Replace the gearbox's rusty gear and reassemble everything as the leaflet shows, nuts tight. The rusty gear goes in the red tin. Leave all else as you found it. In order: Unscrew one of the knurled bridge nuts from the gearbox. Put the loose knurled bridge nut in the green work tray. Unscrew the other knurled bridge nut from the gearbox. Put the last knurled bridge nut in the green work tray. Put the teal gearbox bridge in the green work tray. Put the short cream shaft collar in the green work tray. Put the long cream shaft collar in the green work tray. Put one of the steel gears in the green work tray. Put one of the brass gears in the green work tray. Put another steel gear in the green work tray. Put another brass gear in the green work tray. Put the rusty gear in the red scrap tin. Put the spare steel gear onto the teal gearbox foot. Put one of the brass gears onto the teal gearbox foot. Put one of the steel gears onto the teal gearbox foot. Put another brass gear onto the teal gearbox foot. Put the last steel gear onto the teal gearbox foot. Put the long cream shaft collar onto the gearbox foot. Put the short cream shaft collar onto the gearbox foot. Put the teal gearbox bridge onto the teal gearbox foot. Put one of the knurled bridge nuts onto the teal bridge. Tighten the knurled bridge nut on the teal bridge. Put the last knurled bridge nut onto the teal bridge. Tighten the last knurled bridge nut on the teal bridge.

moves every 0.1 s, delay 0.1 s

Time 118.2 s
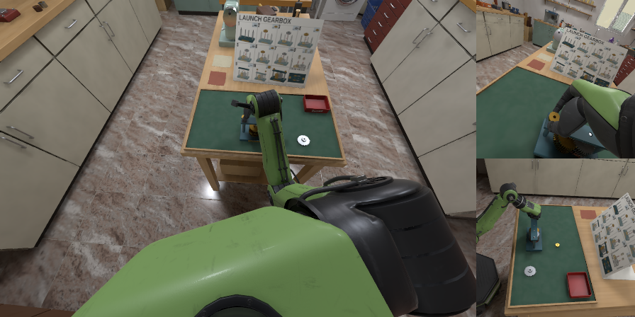C563 R507627363478598503507498600008t515531624i515564625m506544570r490540562e539627283

R494499499507454468500m500500497r500501497
R494500497510454469500t501515496i502485495m500500497r500501497
R495501496512454470500t501513496i502486496m500500497r500501497
R496502495515455470500t500511497i501489497m500500497r500501498
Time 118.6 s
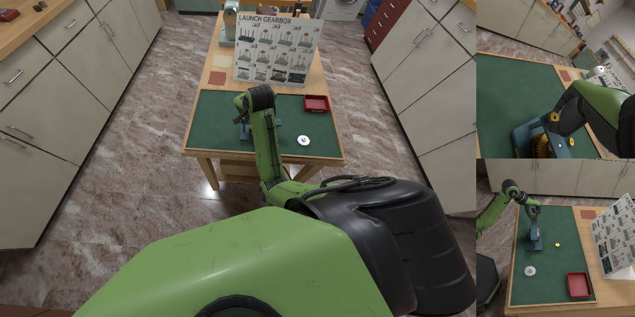C563 R507627363519597516442498582008t515531624i515564625m506544566r490541558e532626285

R497503495516459472500t500508498i501492498
R498502496511474482500t500503499i500497499m500500501r500500501
R499501499503493495500t499500500i500501500
R501499503493516511500t499499500i500502500m500500502
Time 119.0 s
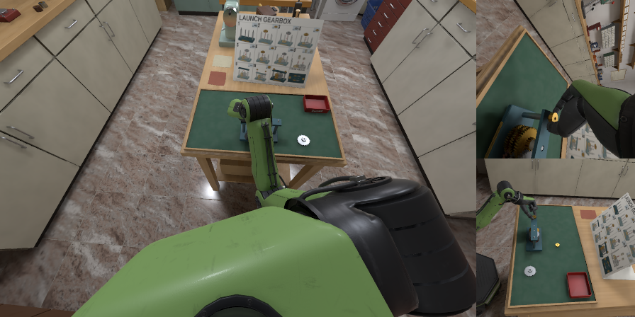C563 R506627363534582545413510548010t516529625i515565625m506544565r490542557e529628278

R502498505486533523500t500498500i501503500
R503497505484543529500t500496500i500504500
R503498504486545530500t500495500m500499503r500499504
R504499503489546531500m500500506r500499505
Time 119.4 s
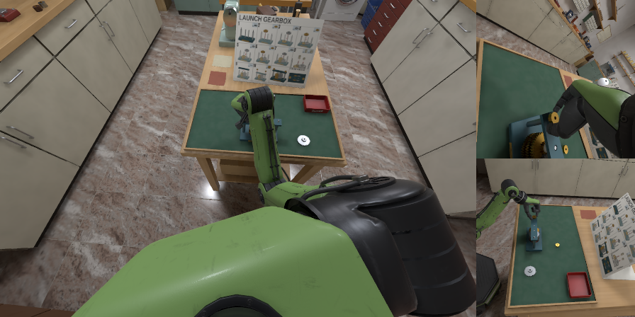C563 R507627363519597515444498583015t515526625i515569626m506544566r490542558e531626284

R505500501492546531500r500499506
R506500500494546532500m500501504
R506501499497545533500t500506500i500495500m500500503r500500503
R506502498499543535500i500494500r500500502
